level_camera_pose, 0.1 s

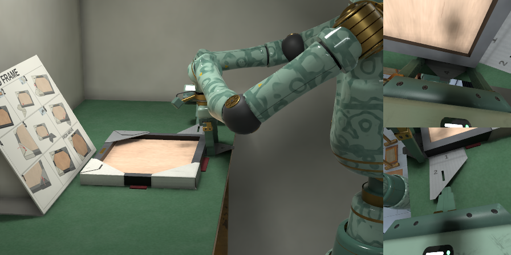R 22 547 1837, -9 76 -65, -99 0 14, 0. L 56 556 1661, 10 99 -1, 12 0 99, 101. Base. Camera 570, 0 29 96, 100 0 0
R505637709491576435401500514000 L514639665510599499512500599101 B500500500

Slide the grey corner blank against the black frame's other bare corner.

L513639665509600500511499599110
